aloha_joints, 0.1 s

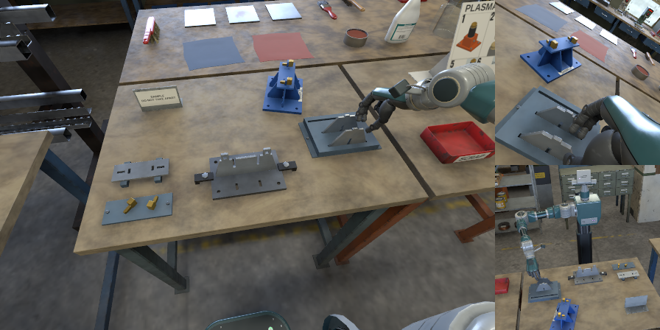R joints 84 86 -91 97 89 -43 15, 531 -415 106, 2 18 -98, 100 -1 2, 27, tips 15 26 124, 24 68 125, 7 68 125, -10 40 66, -21 39 60. Torso joints 723. Base. Head -10 54. Camera 125 -18 555, 58 -10 -81, -17 -99 0
[1.462, 1.493, -1.596, 1.693, 1.554, -0.753, 0.262, 0.28, 0.015, 0.026, 0.124, 0.024, 0.068, 0.125, 0.007, 0.068, 0.125, -0.010, 0.040, 0.066, -0.021, 0.039, 0.060, 0.723, 0.000, 0.000, 0.000, -0.170, 0.940]

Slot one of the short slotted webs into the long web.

[1.445, 1.490, -1.604, 1.691, 1.549, -0.728, 0.262, 0.27, 0.015, 0.026, 0.124, 0.024, 0.068, 0.125, 0.006, 0.067, 0.125, -0.010, 0.040, 0.065, -0.021, 0.039, 0.060, 0.723, 0.000, 0.000, 0.000, -0.168, 0.940]
